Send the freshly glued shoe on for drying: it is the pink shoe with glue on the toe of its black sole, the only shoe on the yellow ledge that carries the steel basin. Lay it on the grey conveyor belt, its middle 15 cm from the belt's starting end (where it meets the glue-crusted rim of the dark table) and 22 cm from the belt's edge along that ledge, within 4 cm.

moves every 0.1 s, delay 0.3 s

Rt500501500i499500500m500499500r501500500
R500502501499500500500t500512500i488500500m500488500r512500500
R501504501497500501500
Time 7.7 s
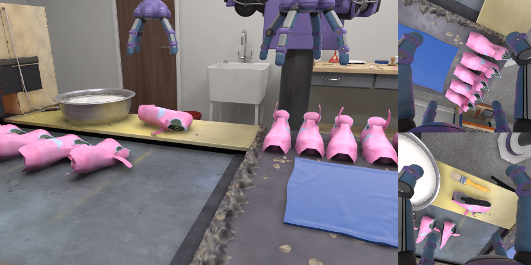C519 R458512547500600500574500433195t500390679i609500679m500609679r391500679 L567512453500600500426500568195t500610679i610500679m500390679r390500679

R502505501496500501500t500510499i489500499m500489499r511500499
R502505501496500501500t500506499i490500499m500490499r510500499
R501506503496500501500t500505500i496500500m500496500r504500500
R501506502496500501500t500506500i496500500m500496500r504500500
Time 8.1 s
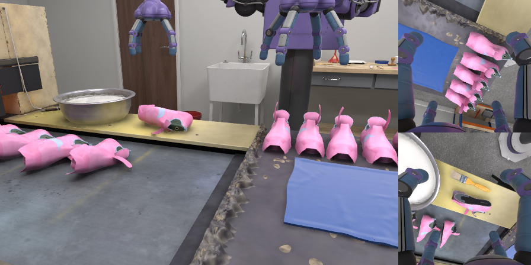C519 R458513547499600497574499433176t500402679i598500679m500598679r402500679 L567512453500600500426500568195t500610679i610500679m500390679r390500679

R503509495495500501500t500500501i491500501m500491501r509500501
R503516487495500502500t500496500i499500500m500499500r501500500
R503523483494500503500t500502501i494500501m500494501r506500501
R502527479492500503500t500503500i503500500m500503500r497500500
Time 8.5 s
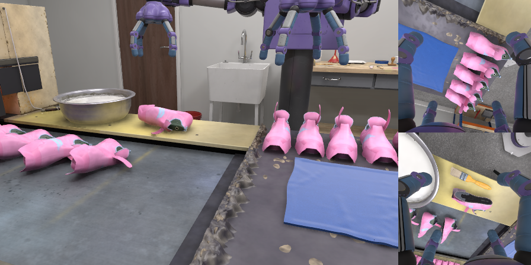C519 R458515547498600491574495433162t500409679i591500679m500591679r409500679 L567512453500600500426500568195t500610679i610500679m500390679r390500679

R502526477493500502500t500504500
R504519481496502503500
R506515484498503504500
R507512488500503504500
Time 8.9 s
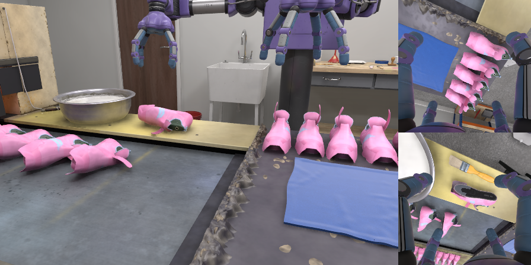C519 R459525539495598481574491434158t500409679i587500680m500587680r413500680 L567512453500600500426500568195t500610679i610500679m500390679r390500679

R507510490501503504500
R507511490501503505500
R508513489501503505500
R509515486502504506500
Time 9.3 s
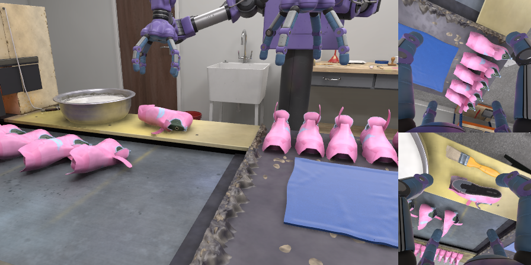C519 R461531533490597479572493431160t500410679i589500679m500589679r411500679 L567512453500600500426500568195t500610679i610500679m500390679r390500679

R511517484502505507500
R512518482502506508500
R511519483503507508500
R511519482504507509500
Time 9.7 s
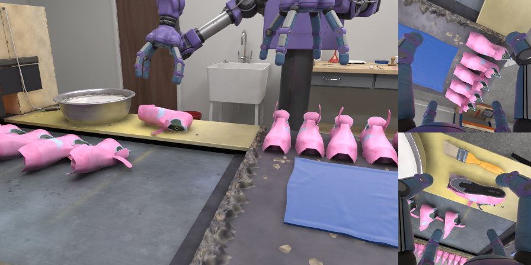C519 R464536528482597482569499427160t500410679i589500679m500590679r411500679 L567512453500600500426500568195t500610679i610500679m500390679r390500679

R512519482504507510500
R512519482505508510500
R511517483506509510500
R510514486506508509500
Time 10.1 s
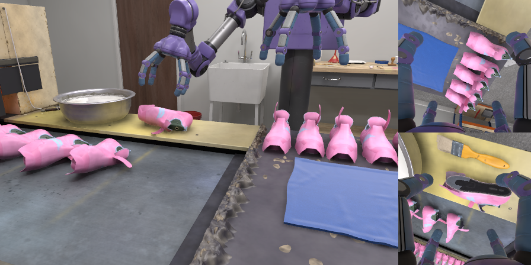C519 R468544521469594488561510421160t500410679i589500679m500590679r411500679 L567512453500600500426500568195t500610679i610500679m500390679r390500679

R508510491505506508500
R504506496
R502502499501501502500
hold
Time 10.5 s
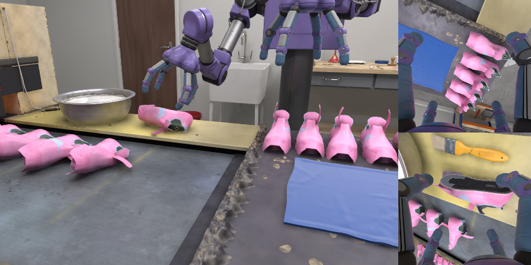C519 R472550515457590499549523416160t500410679i590500679m500590679r410500679 L567512453500600500426500568195t500610679i610500679m500390679r390500679

R500500500
R500504500t500505500i496500500m500496500r504500500
R500517499503500499500
R501529499506500498500
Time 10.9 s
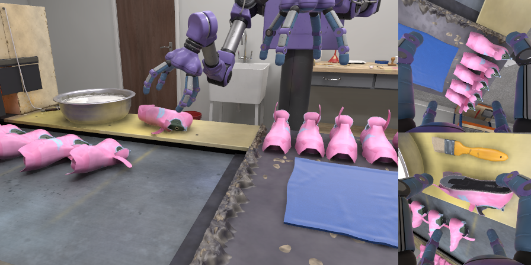C519 R473551514455589502547526415160t500410679i590500679m500590679r410500679 L567512453500600500426500568195t500610679i610500679m500390679r390500679

R501533499505500499500t500502500i496500500m500496500r504500500
R500530500503499499500i496500500m500496500r504500500
R501524500502499499500t500502500i496500500m500496500r504500500
R500517499t500503500i496500500m500496500r504500500
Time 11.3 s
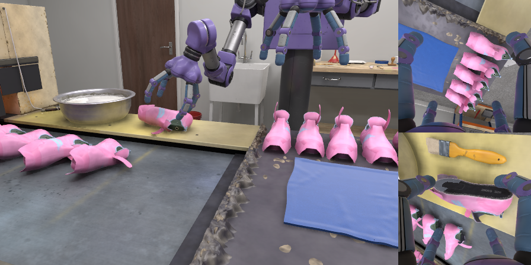C519 R473559514456590507547529417151t500415679i586500679m500586679r414500679 L567512453500600500426500568195t500610679i610500679m500390679r390500679

R500511499t500503500i496500500m500496500r504500500
R500507500t500503500i496500500m500496500r504500500
R500505501t500503500i496500500m500496500r504500500
Rt500503500i496500500m500496500r504500500
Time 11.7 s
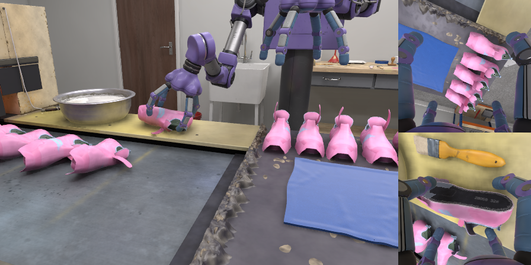C519 R473568514457590509548531418145t500417679i582500679m500582679r418500679 L567512453500600500426500568195t500610679i610500679m500390679r390500679

R500501500t500503500i496500500m500496500r504500500
R500501500t500503500i495500500m500495500r505500500
Rt500503500i495500500m500495500r505500500
Rt500504500i495500500m500495500r505500500
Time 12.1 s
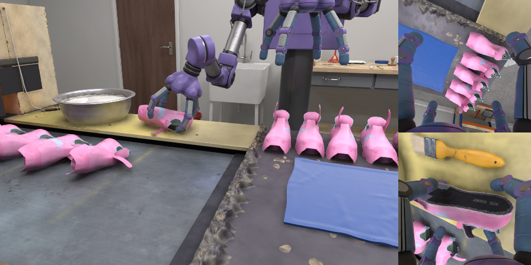C519 R473570514457590509548531418136t500421679i577500679m500577679r423500679 L567512453500600500426500568195t500610679i610500679m500390679r390500679

Ri495500500m500495500r505500500
Rt500505500i495500500m500495500r505500500
Rt500504500i495500500m500500499r505500500
Rt500505500i495500500m500501500r505500500
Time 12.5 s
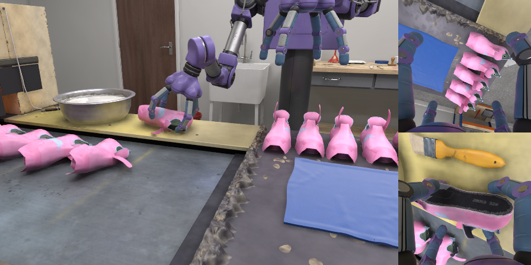C519 R473571514457590508548531418126t500425679i571500679m500571679r429500679 L567512453500600500426500568195t500610679i610500679m500390679r390500679

Rt500505500i495500500m500501500r505500500
Rt500505500i500500499r505500500
Rt500505500r505500500
Rt500505500i501500500r505500500
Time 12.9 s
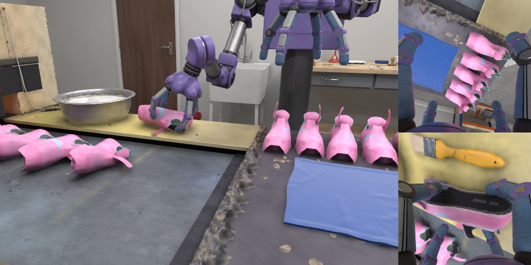C519 R473571514457590509548531418121t500431679i566500679m500571679r435500679 L567512453500600500426500568195t500610679i610500679m500390679r390500679

Rt500505500r506500500
Rt500505500r506500500
Rt500505500r506500500
Rt500506500r506500500
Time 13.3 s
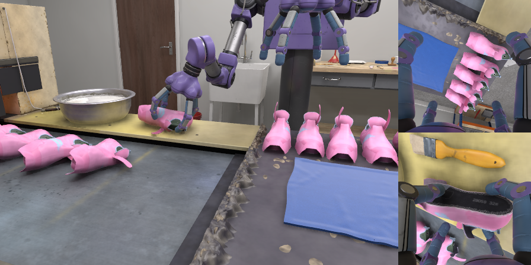C519 R473571514457590509548531418115t500437679i567500679m500571679r440500679 L567512453500600500426500568195t500610679i610500679m500390679r390500679

Rt500506500r506500500
Rt500506500r506500500
Rt500506500r506500500
Rt500501500r506500500
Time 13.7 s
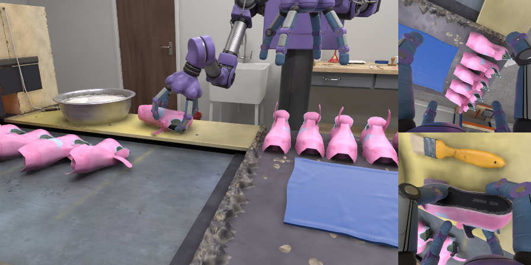C519 R473571514457590509548531418108t500444679i567500679m500571679r447500679 L567512453500600500426500568195t500610679i610500679m500390679r390500679

Rr506500500
Rt500503499i498500500m500498500r502500499
Rt500515496i482500497m500482498r517500494
Rt500525491i467500492m500466493r531500486
Rt500530488i460501488m500458489r539499481
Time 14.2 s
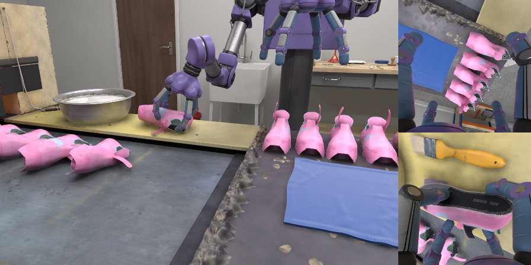C519 R473570514457590509548531418105t500446680i567500679m500571679r454500680 L567512453500600500426500568195t500610679i610500679m500390679r390500679

Ri466504490
Ri472508491m501459488r537496481
R500500499500500500500r537495481
Ri473510491r537494481
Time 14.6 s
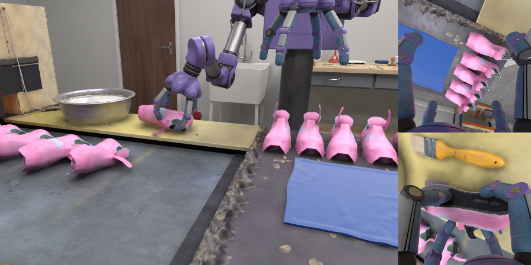C519 R473570514457590509548531418096t500452678i555495677m499567679r457503678 L567512453500600500426500568195t500610679i610500679m500390679r390500679

Rm500459488
R500498500i473511491
R500490500
R500479500i473512491r537493481
R500472500
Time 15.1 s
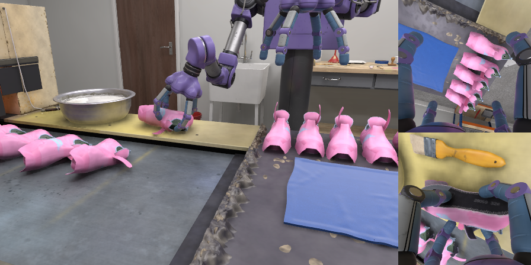C519 R473570514457590509548531418095t500452678i555495677m499567679r457503678 L567512453500600500426500568195t500610679i610500679m500390679r390500679

R500472500i473513491r537492481
R500482499
R500493499
Ri473514491r537491481
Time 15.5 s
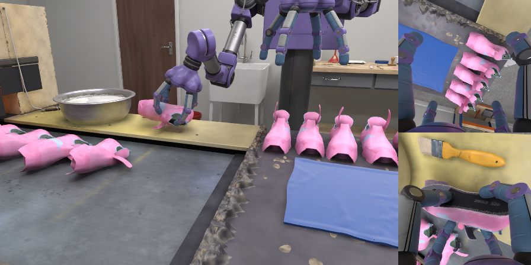C519 R473565514457590508548531418095t500452678i555496677m498567679r457503678 L567512453500600500426500568195t500610679i610500679m500390679r390500679

hold
R501498497500498501500t499526489i474515491r537490481
R502495485500493501500
R504493472500487501500
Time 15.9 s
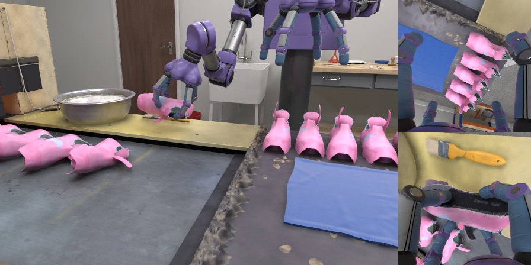C519 R473559514457590509548531418095t500452678i555497677m497567679r457502678 L567512453500600500426500568195t500610679i610500679m500390679r390500679

R505492464500483501500t499526489i474516491r538490481
R506493460499482501500
R505494458499481501500t499526489i474517491m503459488r537489481
R506496457499481502500
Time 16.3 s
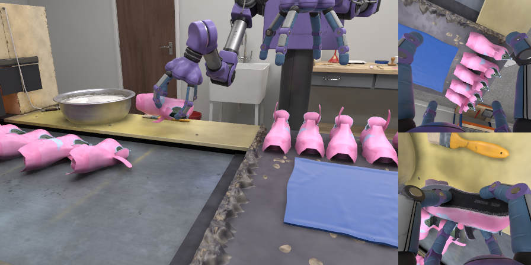C519 R474558509456590506553531421095t500452678i555497677m497567679r457502678 L567512453500600500426500568195t500610679i610500679m500390679r390500679

R506497458498481502500
R506498458498481501500
R505499458498481501500t499526490i475517492m505458488r537488482
R505500458498481502500t499526489r537488481
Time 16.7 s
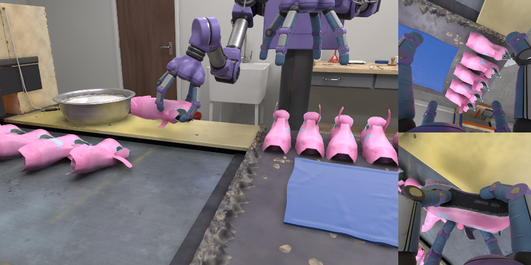C519 R476556490455589493574532441095t500452678i554498677m496567678r456501678 L567512453500600500426500568195t500610679i610500679m500390679r390500679

R505502459498481502500t499526489i475518491
R505503460498481501500t499526490m506458488
R504505462498481501500t499526489
R504506464498481501500t499526490i476519492
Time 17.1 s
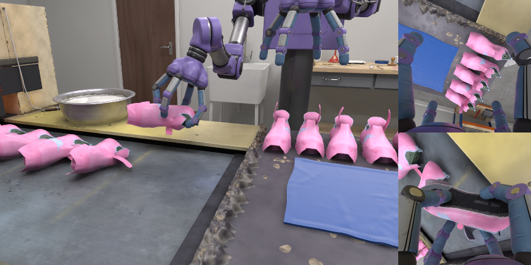C519 R478556474458589481586532460095t500452678i554498677m496567678r456501678 L567512453500600500426500568195t500610679i610500679m500390679r390500679

R504508467498482501500t499525490m507458488r538487481
R504509469498482501500t498525490
R503510471498481501500t498525490m507458487
R502511474498481501500t498525490i476520492r537487481
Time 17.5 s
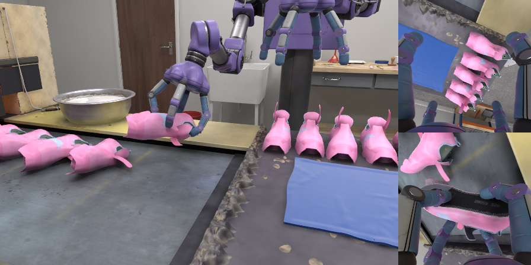C519 R480559455465588468594533488095t500452678i554498677m496567678r456501678 L567512453500600500426500568195t500610679i610500679m500390679r390500679

R502513477498482501500t498525490m508458487
R502514480498483501500t498525490r537486481
R501515483498485501500t498525490
R500516487499488501500t498525490i476521492r538486481
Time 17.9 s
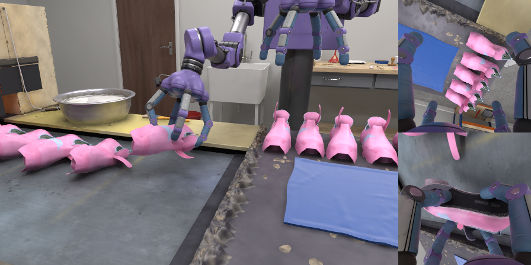C519 R482563443473587460594534510096t500452678i555498677m496567678r456501678 L567512453500600500426500568195t500610679i610500679m500390679r390500679

R501519489499493501500t498525490i477521492m509457487
R501521491t498525490r537486481
R502518495t498525490m509458487r537485481
R501512498t498525490
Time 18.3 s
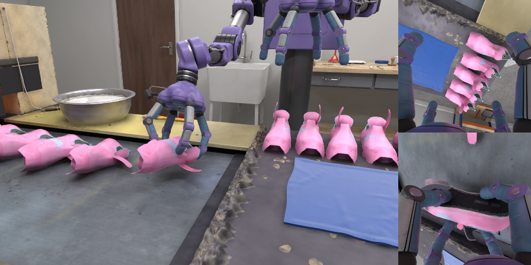C519 R483571434483587453587535533096t500452678i555498677m496567678r456501678 L567512453500600500426500568195t500610679i610500679m500390679r390500679

Rt498525490
R500501500t498525489i476522491
Rt498525489
Rt498525490
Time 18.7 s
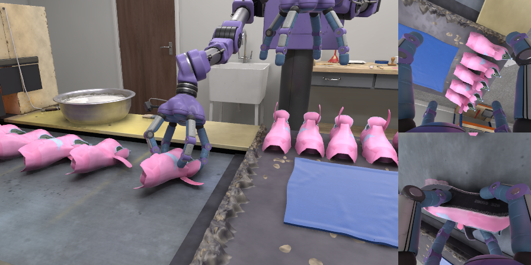C519 R483578432483586452587536535096t500452678i555498677m496567678r456501678 L567512453500600500426500568195t500610679i610500679m500390679r390500679

R500501500t499518494i481510495m504470493r528490488
Rt500505498i495504499m502491499r508496497
Rt500499500i501500500m500501500r499500500
Rt500497500i504501500m500503500r497500500
Rt500494500i506502500m501505500r494500500
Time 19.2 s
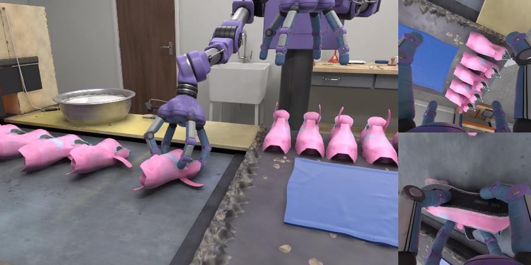C519 R483578432483586452587536535096t500452678i555498677m496567678r456501678 L567512453500600500426500568195t500610679i610500679m500390679r390500679

Rt500477500i520503501m503517500r473500500
Rt500470501i531503501m505531499r465499501
Rt500476500i522501501m503521500
Ri508500500m503514499
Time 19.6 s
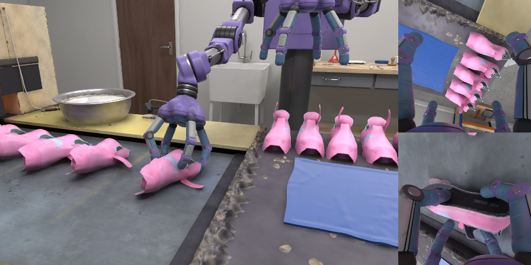C519 R483578432483586452587536535103t500448678i558497677m495571679r453501678 L567512453500600500426500568195t500610679i610500679m500390679r390500679

Ri499500500m504509499
R501502501m504510498
R501493503m505511498
R502482505
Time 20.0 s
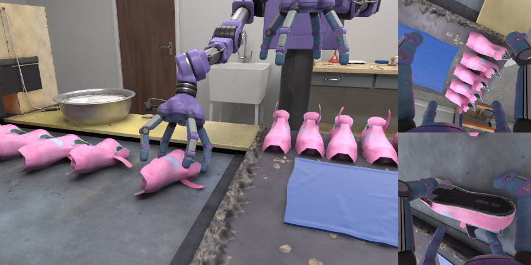C519 R483577431483586452587536534150t500419679i584500679m497589680r420500679 L567512453500600500426500568195t500610679i610500679m500390679r390500679

R503471509500500500500m501499500
R505465512m498491501
R506463518m498488501
R508462523m499488500
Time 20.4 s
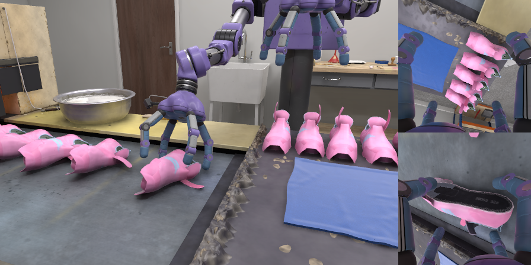C519 R483574432483586452587536534160t500418679i582500679m502598678r418500679 L567512453500600500426500568195t500610679i610500679m500390679r390500679

R510465528m500491500
R510469529
R509475527
R507480523
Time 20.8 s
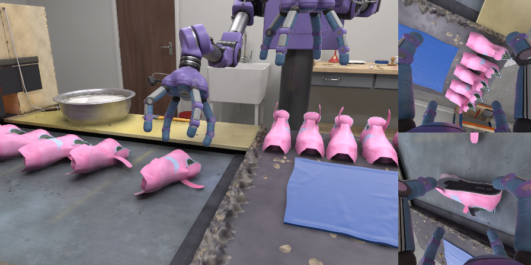C519 R486558440483586452587536534149t500418679i582500679m500587679r418500679 L567512453500600500426500568195t500610679i610500679m500390679r390500679

R505489515
hold
hold
hold
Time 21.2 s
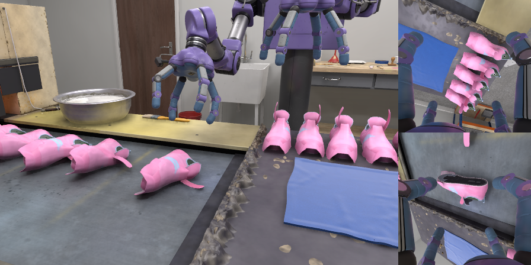C519 R490547451483586451587537534144t500418679i582500679m500582679r418500679 L567512453500600500426500568195t500610679i610500679m500390679r390500679

hold
hold
hold
hold
